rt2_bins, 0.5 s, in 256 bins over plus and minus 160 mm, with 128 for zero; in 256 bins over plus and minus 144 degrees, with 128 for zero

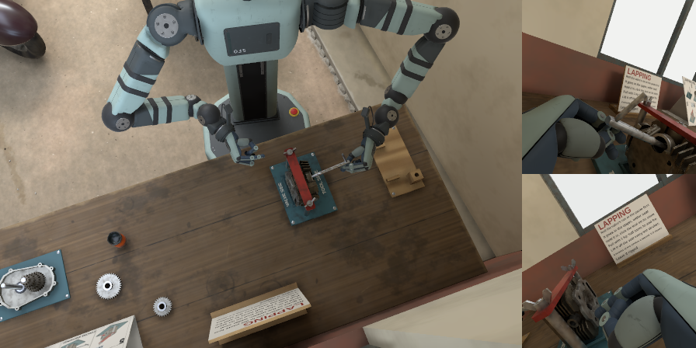R 380 -14 100, 28 94 -17, 96 -29 -2, 0, tips 17 37 67, 15 40 104, 5 37 62, -8 34 55. L 450 210 112, 19 -93 -30, -98 -15 -16, 0, tips 13 -50 98, 19 -37 103, 4 -28 97, -9 -37 47. Base. Camera 834 -46 1335, -31 2 -95, 13 99 -2

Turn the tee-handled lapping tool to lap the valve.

0 127 128 128 128 128 128 255 128 128 128 128 128 128 128 128 128 128 128 128 118 123 131 124 175 141 255 128 128 128 128 128 128 128 128 128 128 128 128 128 128 128
